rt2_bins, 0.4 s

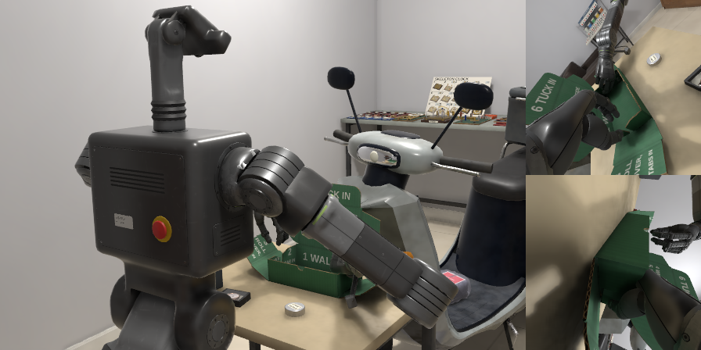R 514 -132 807, 85 -1 -53, 1 100 1, 0, tips 11 40 123, 23 52 125, 6 51 124, -10 43 56, -22 42 51. L 461 89 882, 12 -10 -99, 1 100 -10, 22, tips 15 -28 125, 24 -65 125, 6 -65 125, -10 -41 65, -22 -40 58. Base. Camera -787 -795 1407, 79 58 -22, 58 -81 -4

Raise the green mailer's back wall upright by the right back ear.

0 128 128 129 128 128 128 255 128 128 128 128 128 128 128 128 128 128 128 128 128 128 128 132 203 139 80 118 120 197 128 128 128 128 128 128 128 128 128 128 129 128 129 128 129 128 128 128
